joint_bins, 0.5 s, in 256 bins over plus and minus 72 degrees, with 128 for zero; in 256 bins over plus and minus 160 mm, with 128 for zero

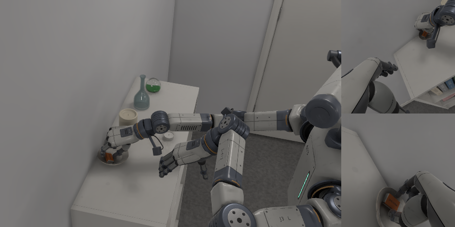R joints 58 20 -47 54 40 -36 -7, 696 -134 30, 42 -6 -91, 82 46 34, 15, tips 14 26 124, 16 68 125, 7 44 63, -10 42 56, -22 41 51. L joints 99 32 -78 120 68 -98 84, 420 39 193, 0 0 -100, -100 0 0, 96, tips 15 12 123, 21 -106 124, 4 -106 125, -13 -107 122, -28 -104 102. Torso joints 744. Camera 381 816 987, 10 -79 -61, -98 -19 8

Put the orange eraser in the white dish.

130 131 130 139 125 117 135 79 128 118 128 128 137 128 128 128 132 128 127 130 128 127 130 128 128 128 128 128 128 128 255 128 128 128 128 128 128 128 128 128 128 128 128 128 128 128 128
